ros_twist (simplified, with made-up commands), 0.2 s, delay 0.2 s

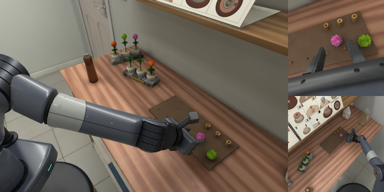R 721 191 62, 54 54 -65, 71 -71 0, 51. Base. Camera 653 -194 568, -17 73 -66, 98 19 -4

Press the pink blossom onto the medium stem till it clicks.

twist: {linear: {x: -0.003, y: 0.001, z: 0.000}, angular: {x: 0.00, y: 0.00, z: 0.00}}
gripper: {position: 0.051}
cmd_vel: {linear: {x: 0.000, y: 0.000}, angular: {z: 0.00}}
